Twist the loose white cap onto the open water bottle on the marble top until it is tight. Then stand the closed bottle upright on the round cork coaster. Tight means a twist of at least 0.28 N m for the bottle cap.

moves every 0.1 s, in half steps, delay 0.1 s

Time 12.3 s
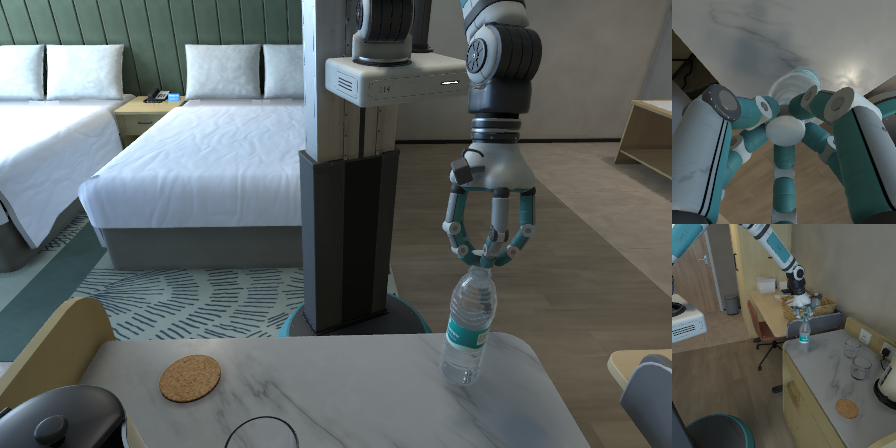C529 R550578374499597477505523597025t500481646i519494646m512517646r488517646l481494646e535451472

R498506500529500499500
R497504504527500498500
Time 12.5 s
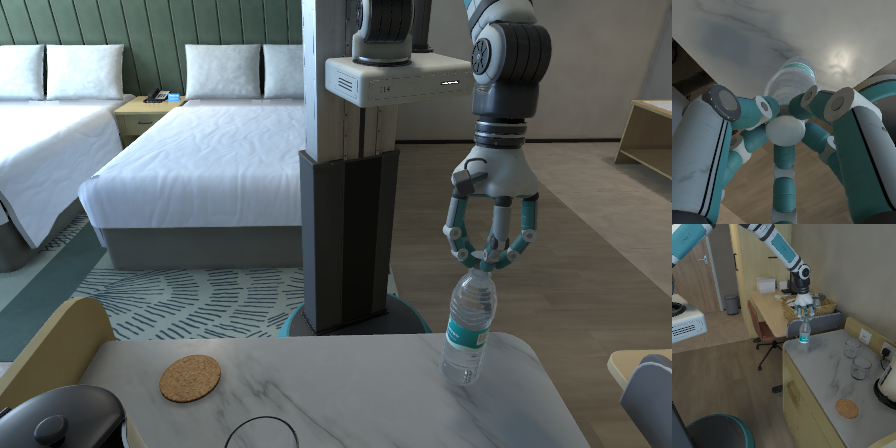C529 R550579374499599487505513599025t500481646i519494646m512517646r488517646l481494646e535454469

R497504504521500497500
R497504504514500498500
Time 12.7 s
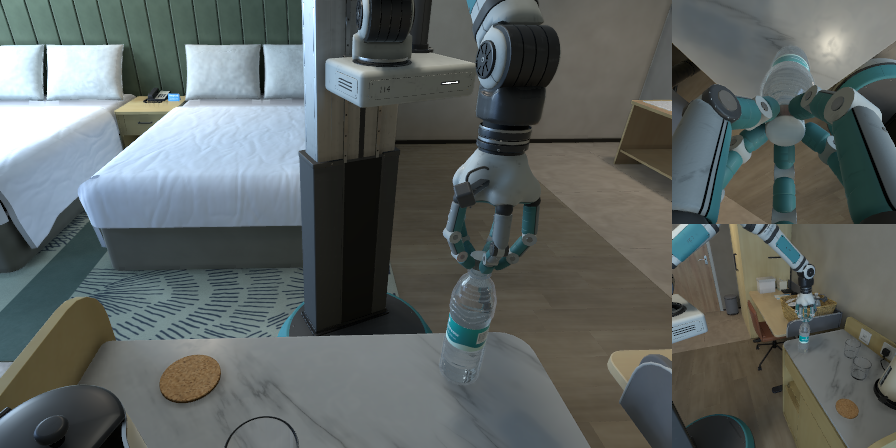C529 R550579374500600496505504600025t500481646i519494646m512517646r488517646l481494646e534457466

R499502504508500499500
R499500504504500501500t500511495r512486490
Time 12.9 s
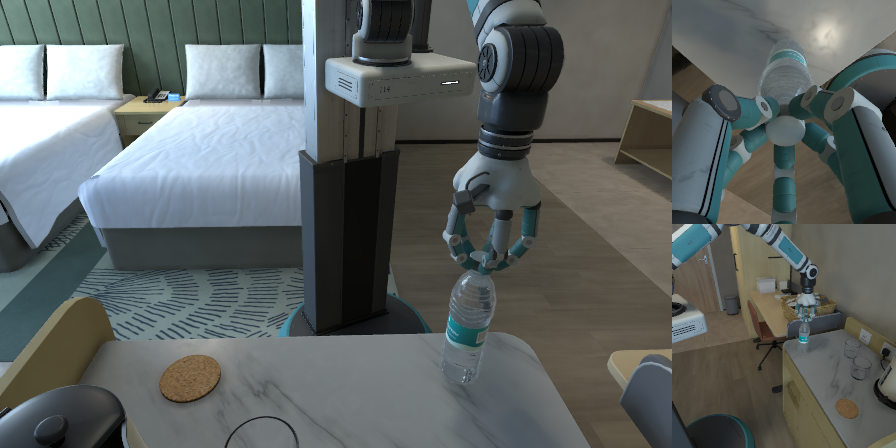C529 R550579374500600499505501600025t500481646i519494646m512517646r488517646l481494646e534459465

R497500504
hold
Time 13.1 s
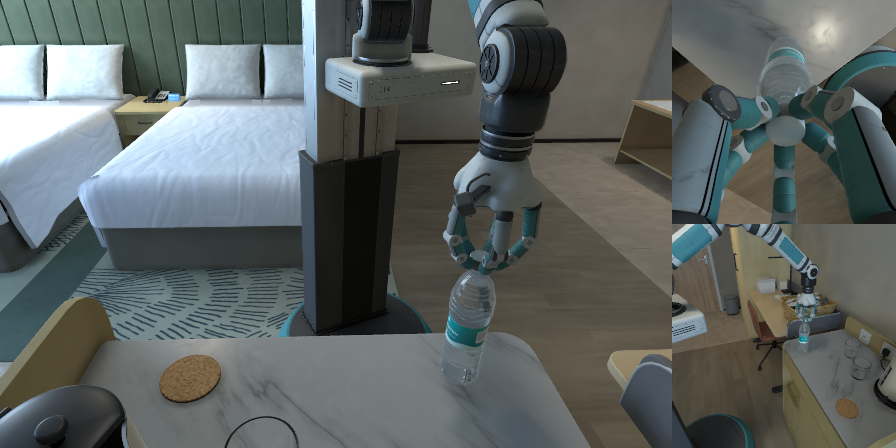C529 R550579374500600500505500600025t500481646i519494646m512517646r488517646l481494646e534459465

hold
hold
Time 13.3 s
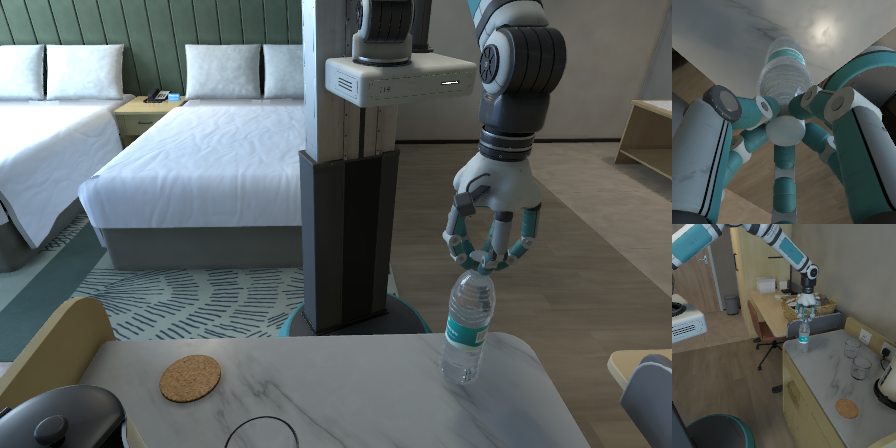C529 R550579374500600500505500600025t500481646i519494646m513517646r488517646l481494646e534459465

hold
hold
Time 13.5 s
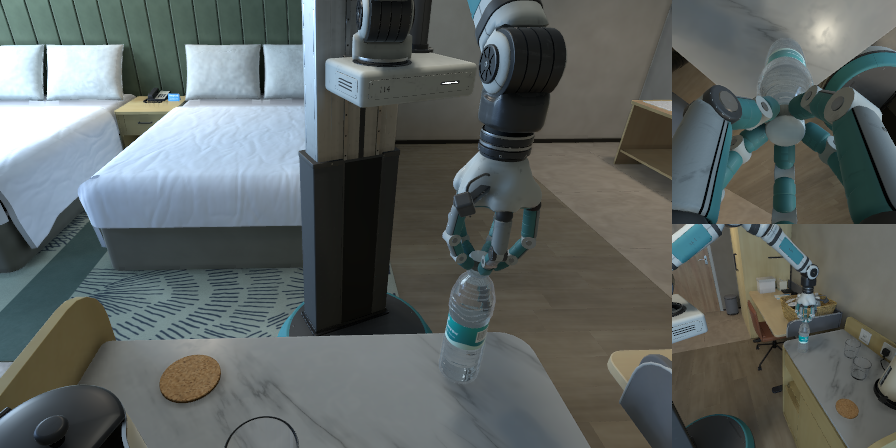C529 R550579374500600500505500600025t500481646i519494646m513517646r488517646l481494646e534459465

hold
R500502502500502500500
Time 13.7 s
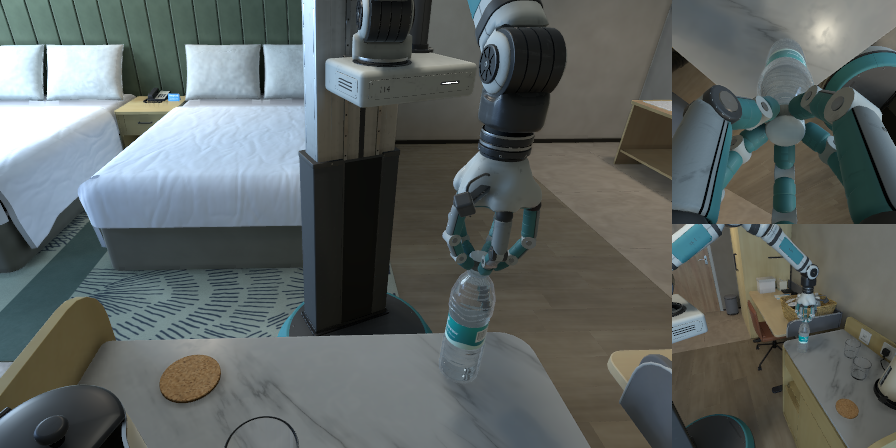C529 R550579374500600500505500600025t500481646i519494646m513517646r488517646l481494646e534459465

R500508502500506500500m488486490l516506491
R497514504500512500500
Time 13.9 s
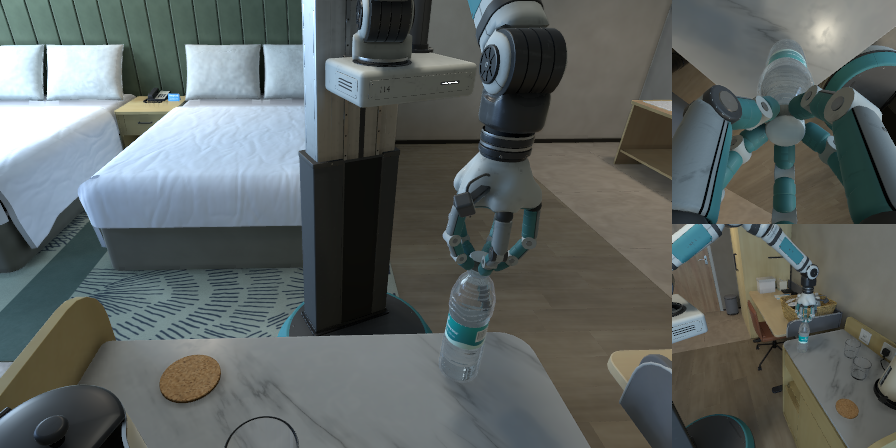C529 R550580374500600500507500600025t500481646i519494646m512517646r488517646l481494646e535459464

R497518504500522500500
R497522504500540500500
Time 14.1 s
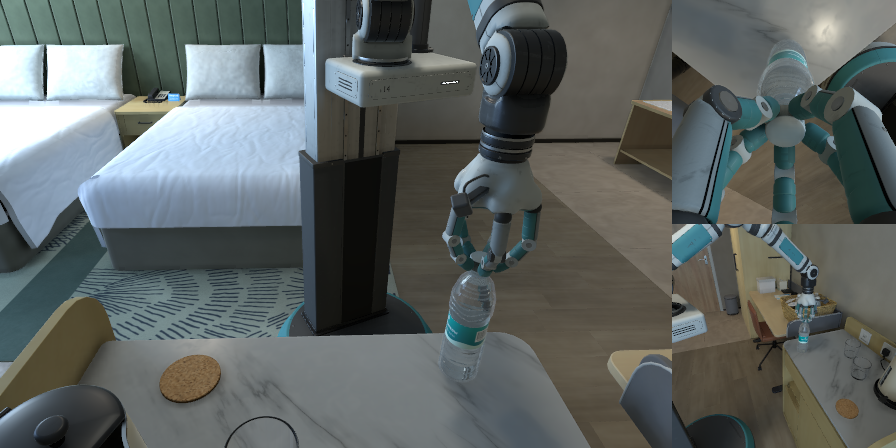C529 R550580374500600500514500599025t500481646i519494646m512517646r488517646l481494646e535460464

R497524504500558500500
R495526503500568500500t500511494i483506490m490485491r510485491l517506490
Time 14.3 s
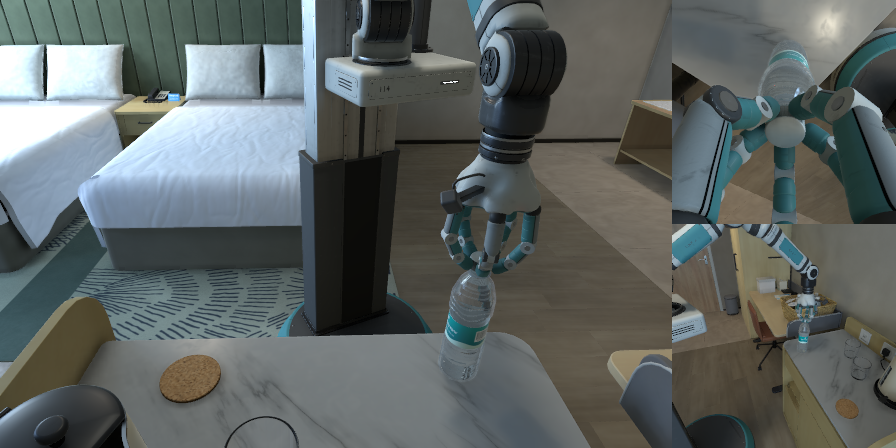C529 R550580374500600500533501594025t500481646i519494646m512517645r488517646l481494646e535460464

R495526505500574498500
R495526507502576498500
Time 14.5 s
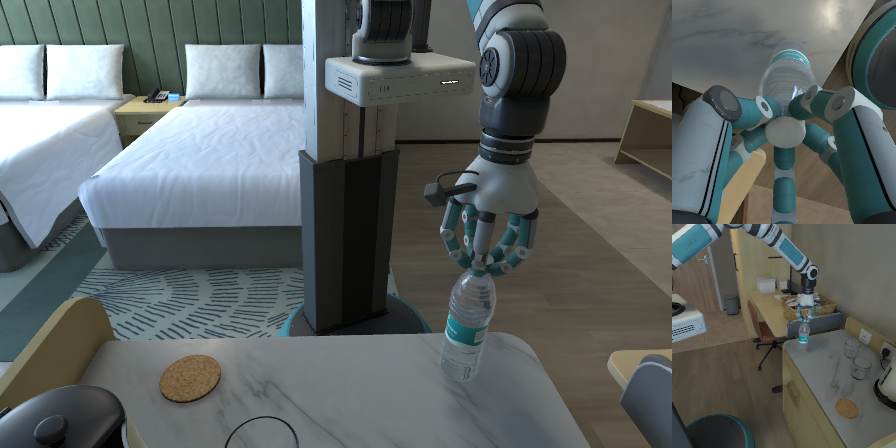C529 R550580374500600499557501582025t500481646i519494646m512517645r488517646l482494646e534460464

R495526507502576500500
R495528505502574500500
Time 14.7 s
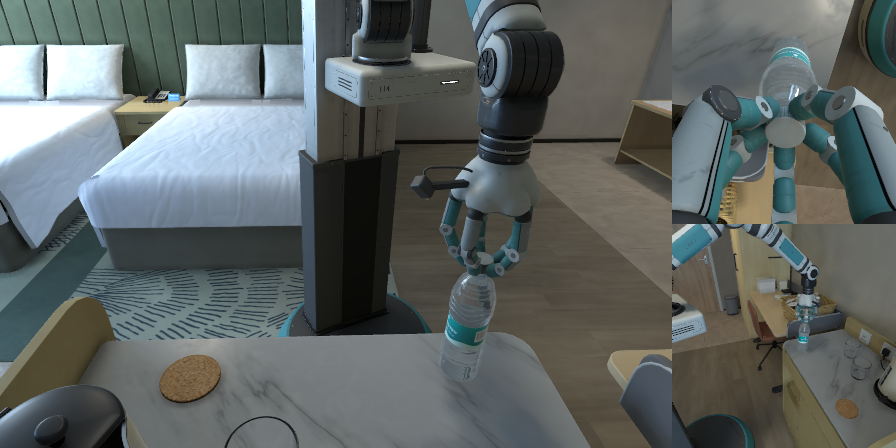C529 R550580374500600500577500564025t500481646i519494646m513517645r488517646l482494646e534460464

R497526508500574500500
R497526508500574500500
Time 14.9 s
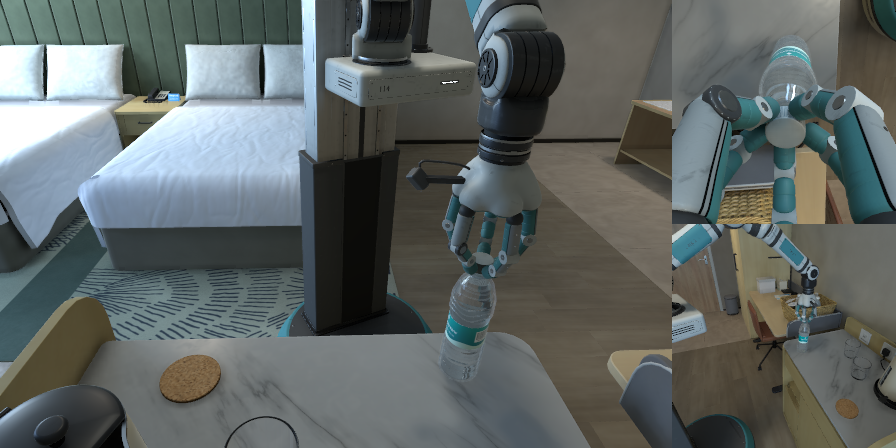C529 R550580374500600500591500541025t500481646i519494645m513517645r488517646l482494646e534460464

R495528507502576500500
R495526507502576500500
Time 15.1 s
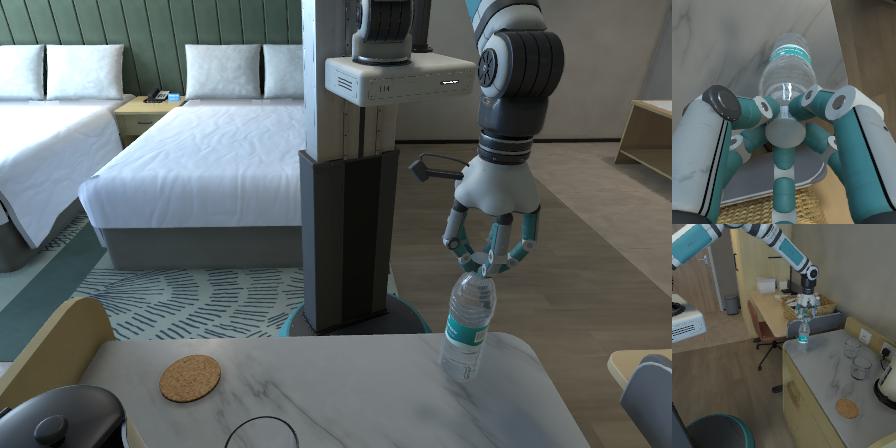C529 R550580374500600500599500515025t500481646i519494645m513517645r488517646l482494646e534461464

R495526507500574500500
R497526508500574500500
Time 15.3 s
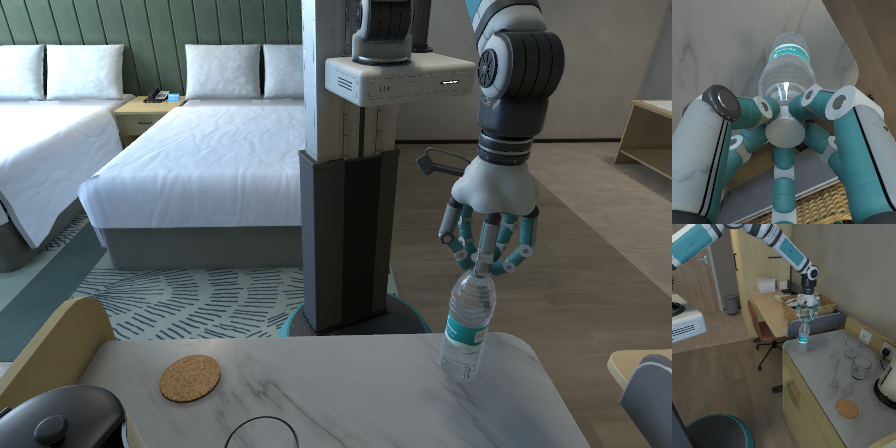C529 R549580374500600499599500488025t500481646i519493645m513517645r488517646l482494646e534460464

R496526510502576500500
R496528510502576498500
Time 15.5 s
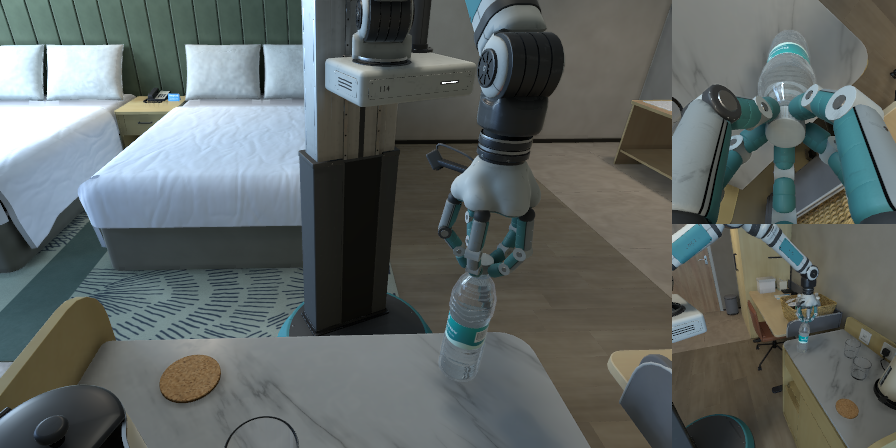C529 R549580374500600500592500461025t500481646i519493645m513517645r488517646l482494646e535460464

R497528508500574498500
R495526507500574500500
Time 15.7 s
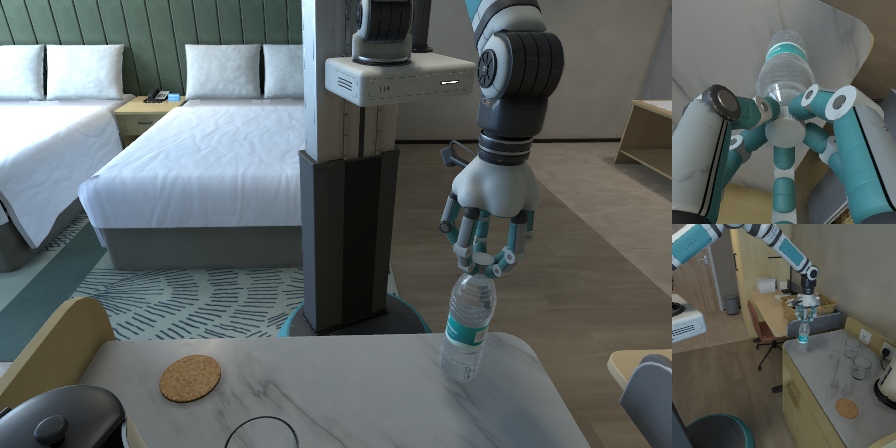C529 R550581374500600499579499438025t500481645i519493645m513517645r488517646l482494646e534460464

R497528508502576500500
R497528508502576500500
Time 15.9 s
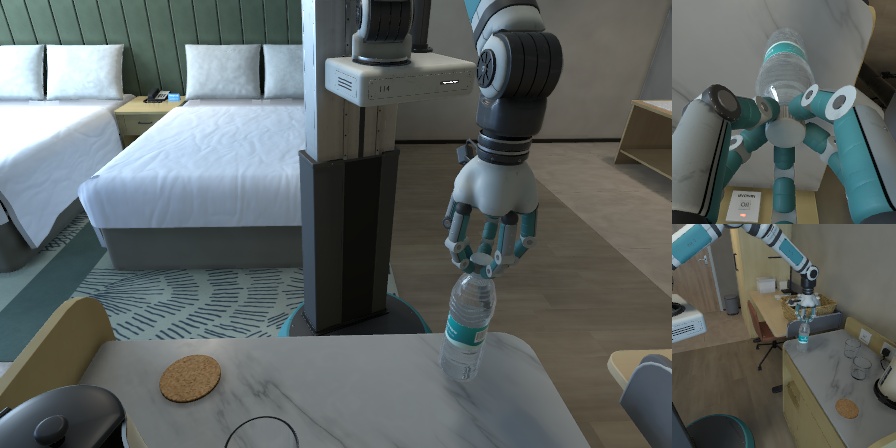C529 R550581374500600499559500419025t500481645i519493645m513517645r488517646l482494646e534460464

R497528508502576500500
R497528508500574500500
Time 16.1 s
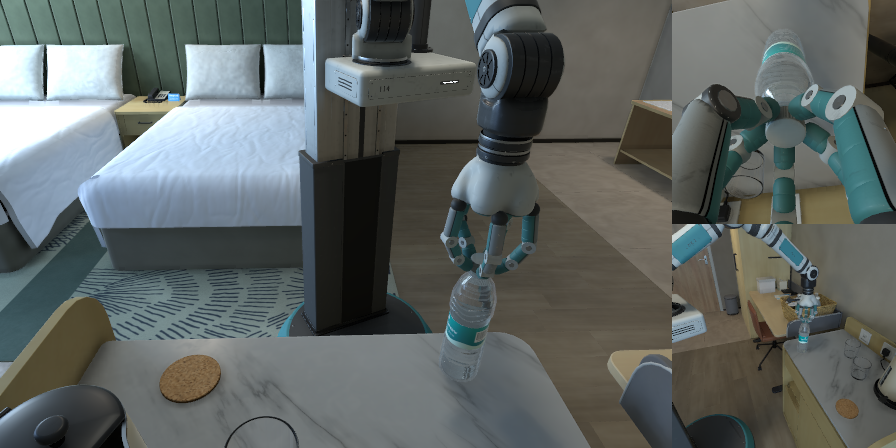C529 R550581374500600500535500406025t500481645i519493645m513517645r488517646l482494645e535460464

R497528508500574500500
R496528510500576500500
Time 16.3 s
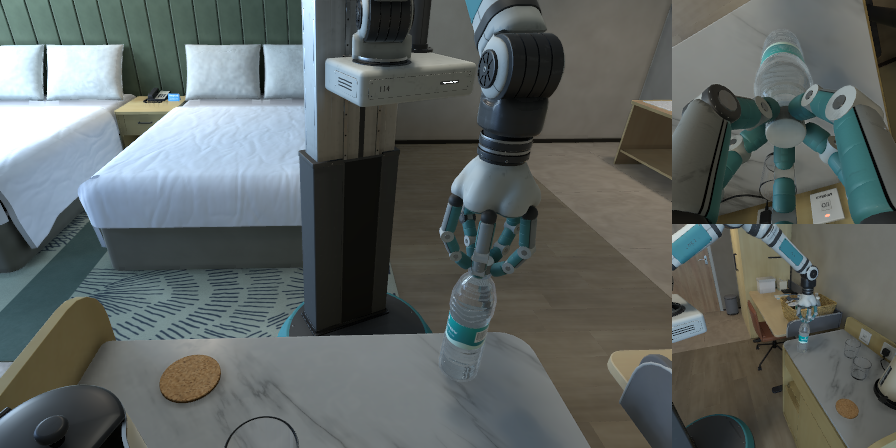C529 R550581374500600499509499400025t500481645i519493645m513517646r488517646l482494645e535460464

R497528508502576498500
R497528508502574498500
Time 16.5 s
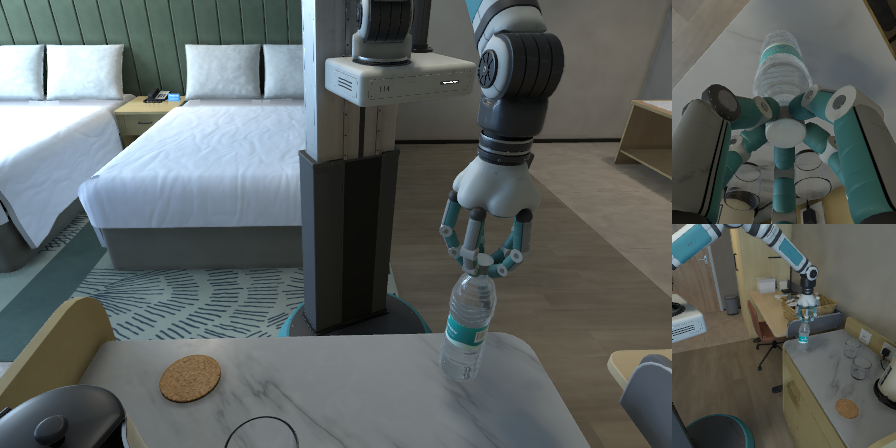C529 R550581374500600499481499402025t500481645i519493645m513517646r488517646l482494645e535460464

R497528508502574500500
R497528508500562500500
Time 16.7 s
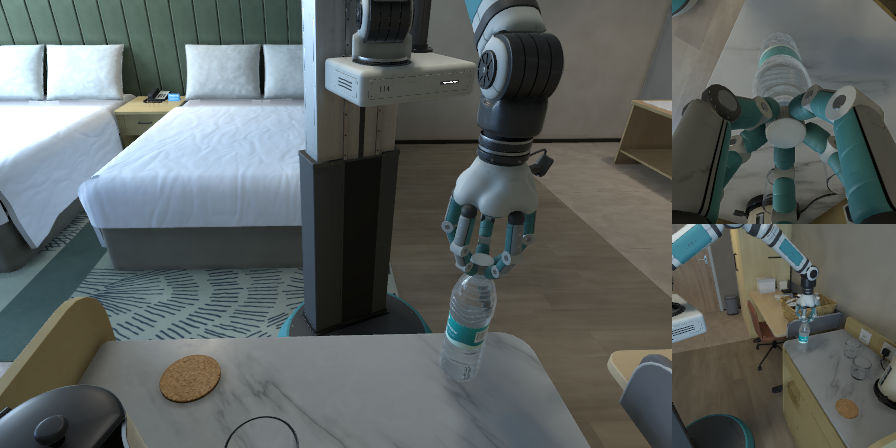C529 R550581374500600500456500410025t500481645i519493645m513517646r488517646l482494645e535460464

R497528508500534500500
hold
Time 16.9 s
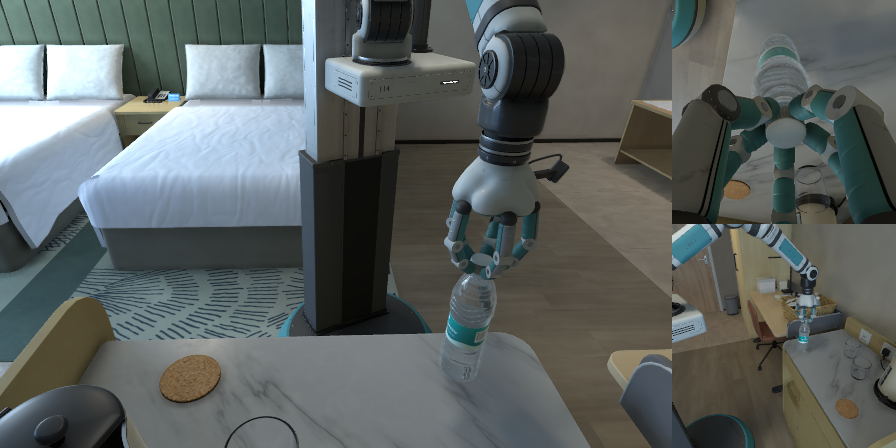C529 R550581374500600499443499418025t500481645i519493645m513517646r488517646l482494645e535460464

hold
hold
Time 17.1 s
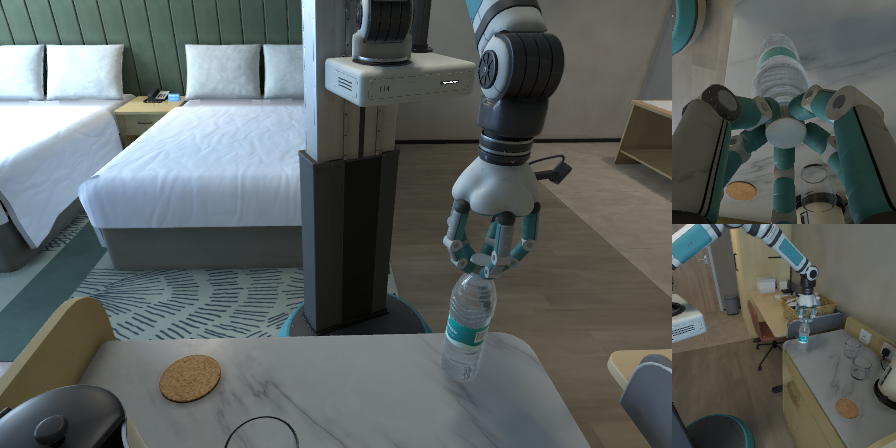C529 R550581374500600499443499418025t500481645i519493645m513517646r488517646l482494645e535460464

hold
R495528507502502500500
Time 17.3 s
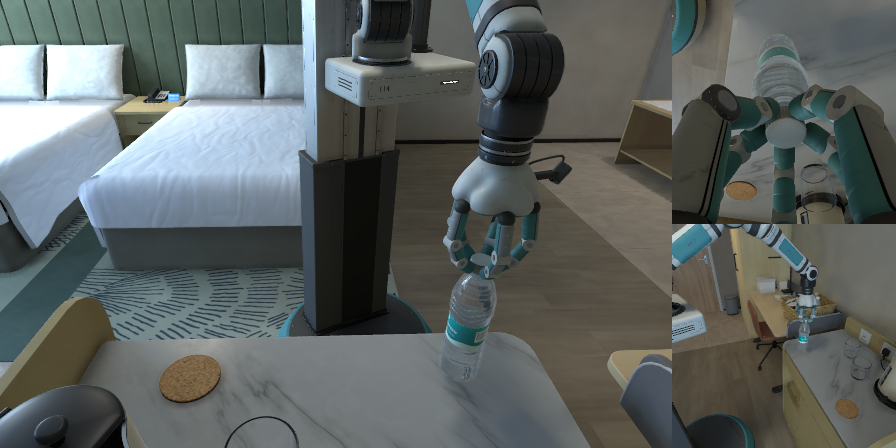C529 R550581374500600499443499418025t500481645i519493645m513517646r488517646l482494645e535460464

R496530510502518500500
R496532510502538500500
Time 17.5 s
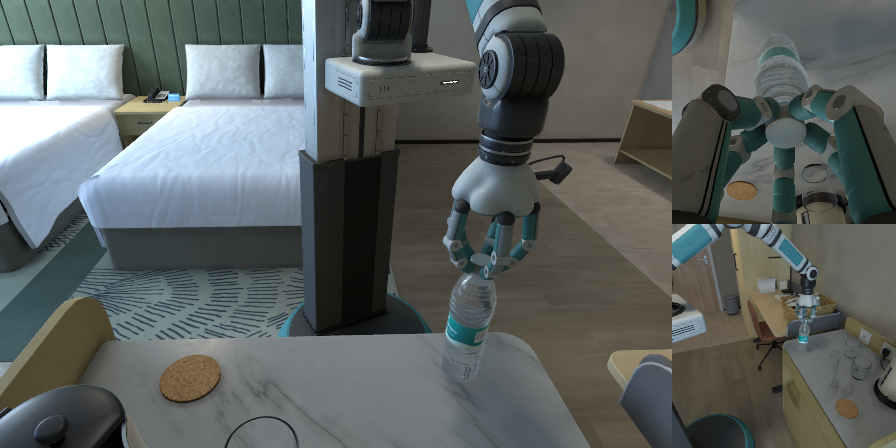C529 R550581374500600499439499421025t500481645i519493645m513517646r488517646l482494645e535460464

R496534510502556500500
R494534509502568498500
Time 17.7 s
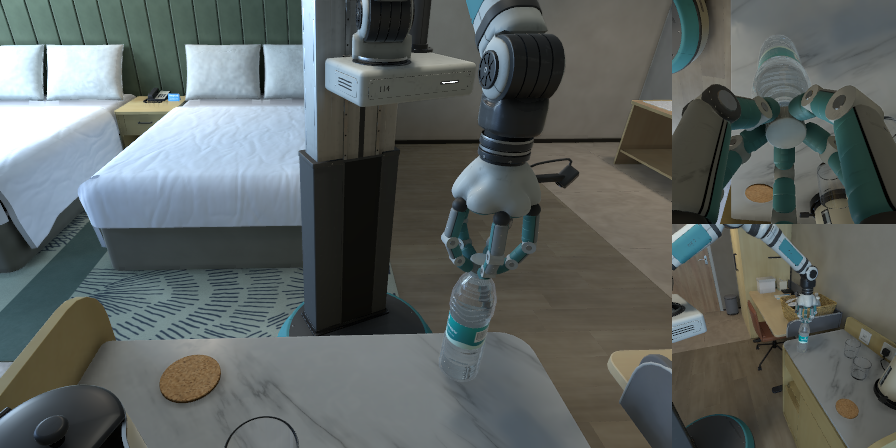C529 R550581375500600499425499434025t500481645i519493645m513517646r488517646l482494645e535460464

R494534509500572498500
R494534509500574500500
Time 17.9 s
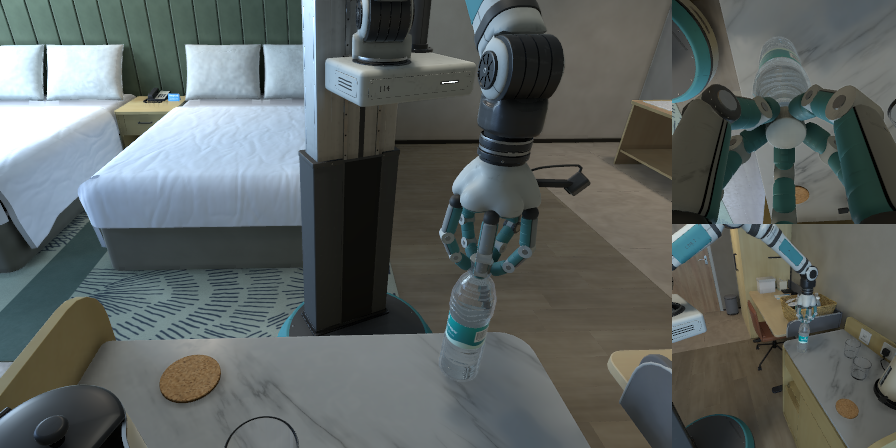C529 R550581375500600499410500456025t500481645i519493645m513517646r488517645l482494645e535460464

R496534510502574500500
R496534510502574500500
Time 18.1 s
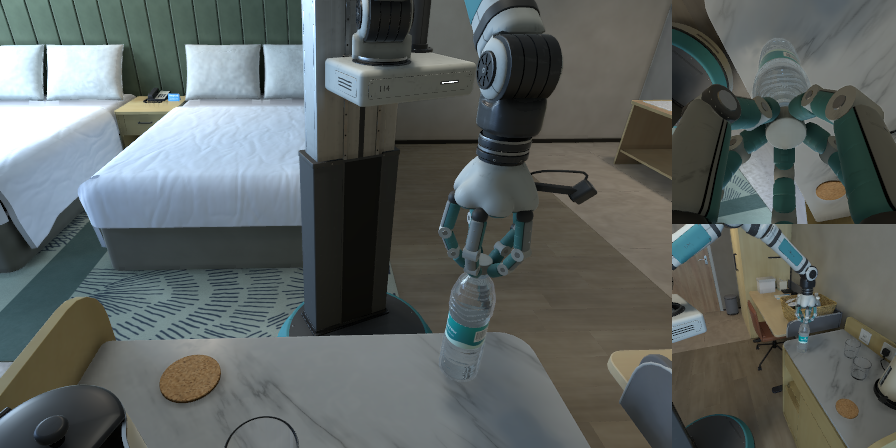C529 R550581375500600499402500481025t500481645i519493645m513517646r488517645l482494645e535460464

R496534510502574500500
R496536510502574500500
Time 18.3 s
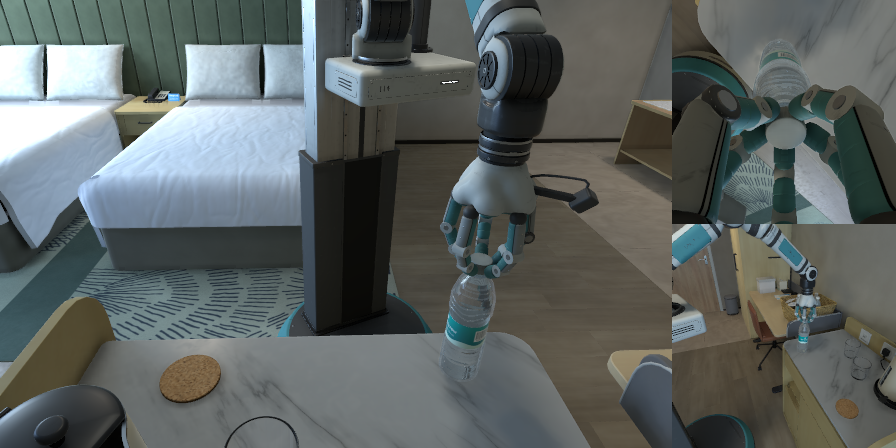C529 R550581375500600499400500508025t500481645i519493645m513517646r488517645l482494645e535460464

R496536510504574501500
R496534510504574501500
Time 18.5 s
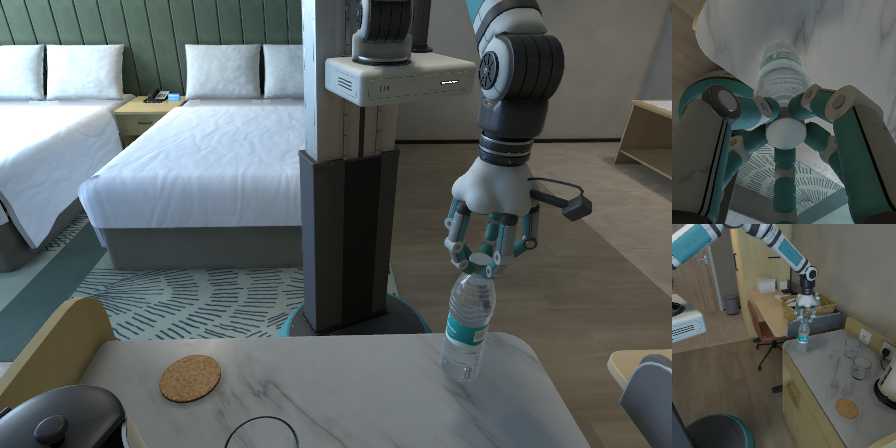C529 R550581375499600500406500534025t500481645i518492645m515516645r490518645l482496645e535460464

R496534510504574503500
R496534510504570503500
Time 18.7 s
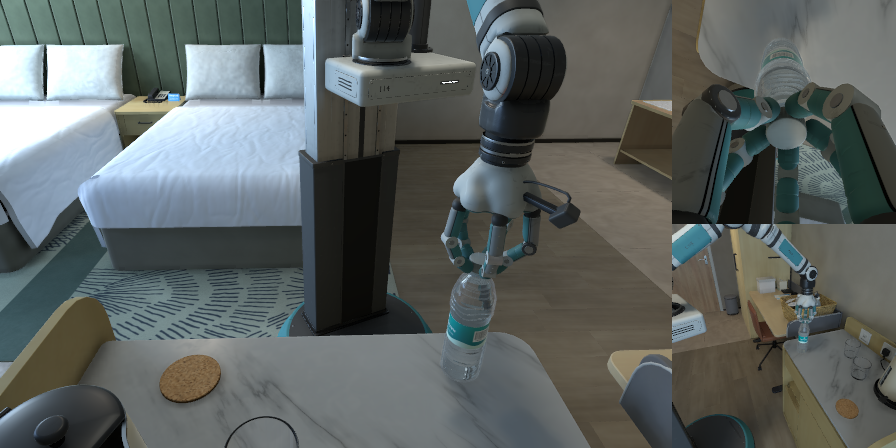C529 R550581375499600500418499558025t500481645i518490645m516515645r491519645l481497645e535461463

R496534512504564503500
R494534513502552502500
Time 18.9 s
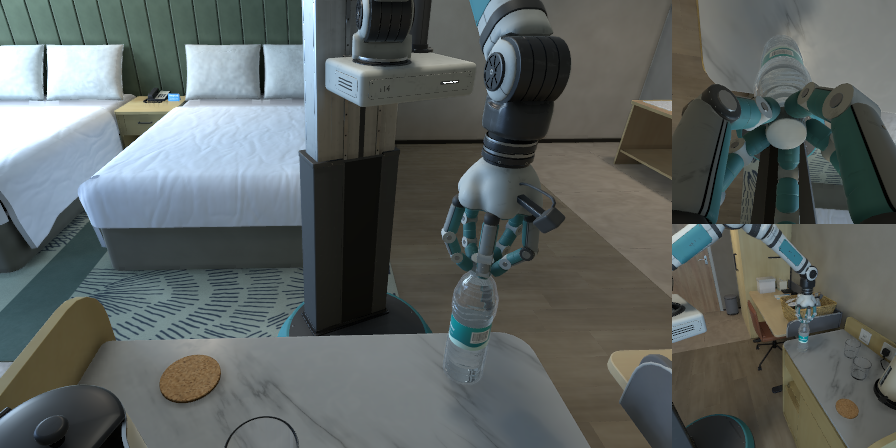C529 R551581375498600501434498575025t500481645i518490645m516515645r492519645l481497645e536461463

R494532513504540503500
R493532515504524501500
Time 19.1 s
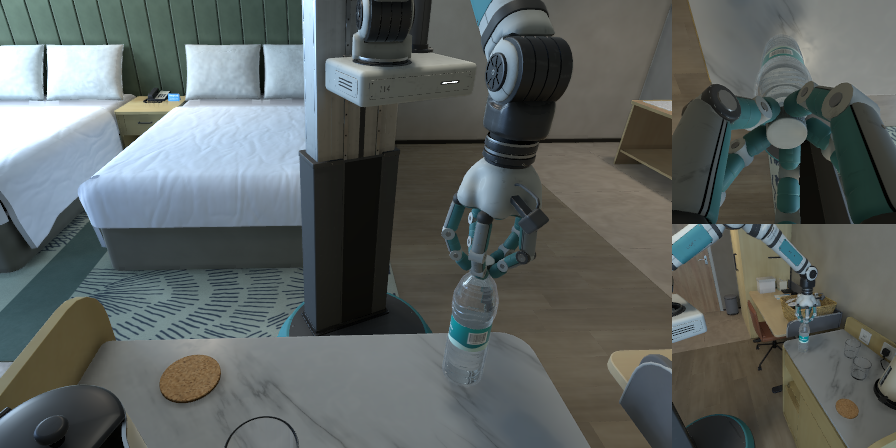C529 R551581375498600501445498584025t500481645i518489645m517514645r493519645l482498644e536461463

R494532513504510501500
hold
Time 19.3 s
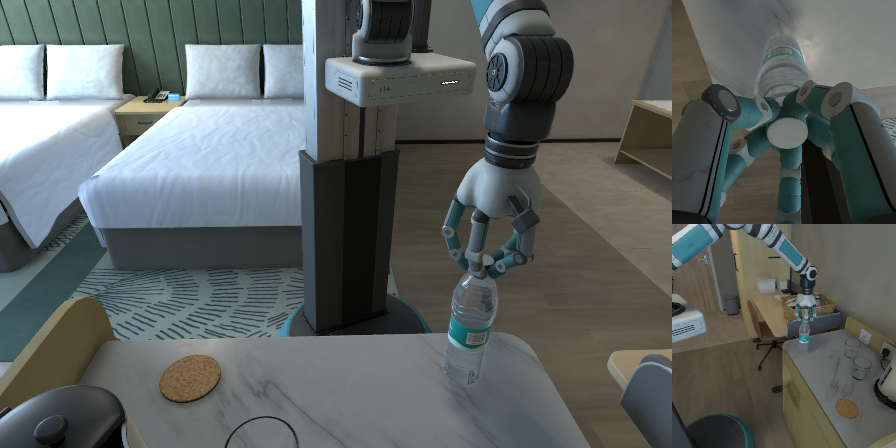C529 R551582375498600501448498586025t500481645i518488645m518513645r494519645l482498644e536461463

hold
hold
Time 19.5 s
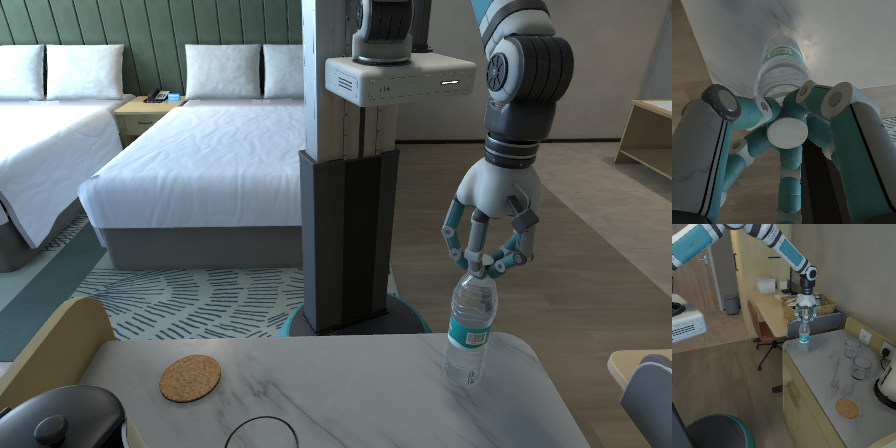C529 R551582375498600501448498586025t500481645i518488645m518513645r494519645l482498644e536461463

hold
hold
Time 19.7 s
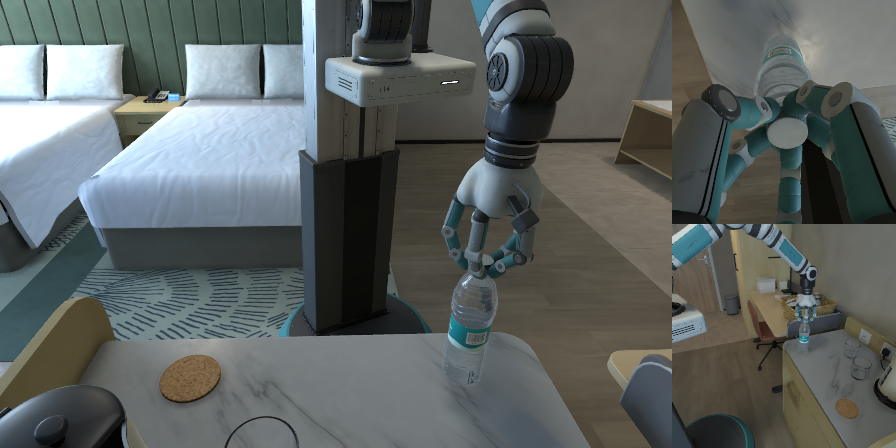C529 R551582375498600501448498586025t500481645i518488645m518513645r494519645l482498644e536461463

hold
hold
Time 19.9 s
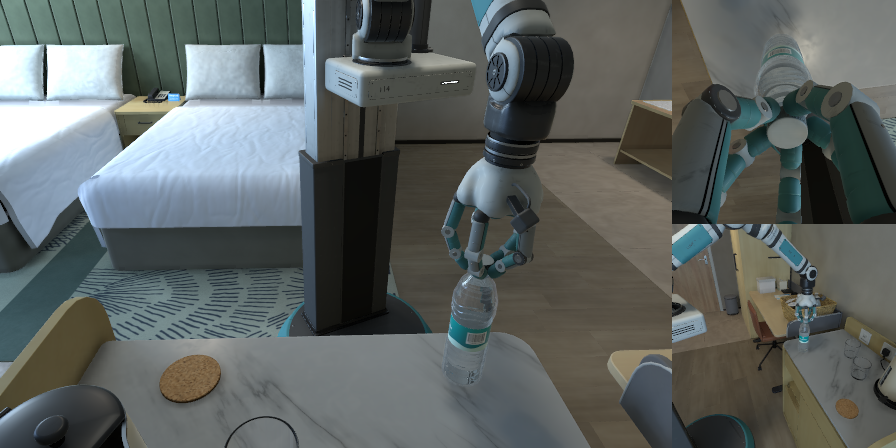C529 R551582375498600501448498586025t500481645i518488645m518513645r494519645l482498644e536461463

hold
hold
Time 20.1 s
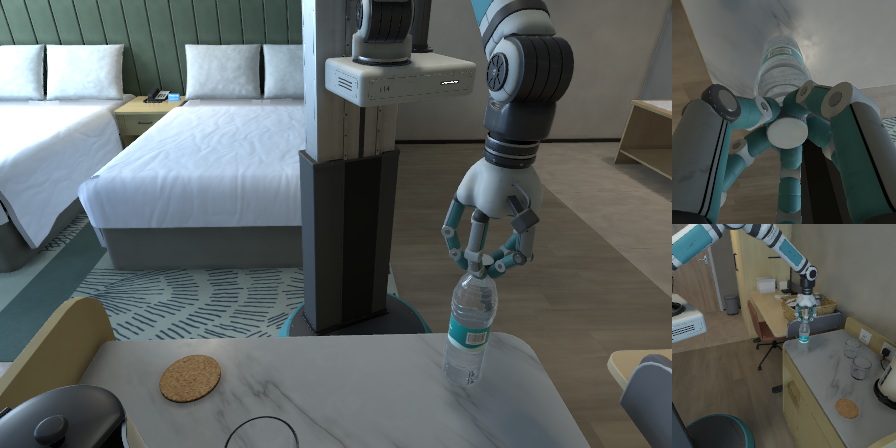C529 R551582375498600501448498586025t500481645i518488645m518513645r494519645l482498644e536461463

hold
hold
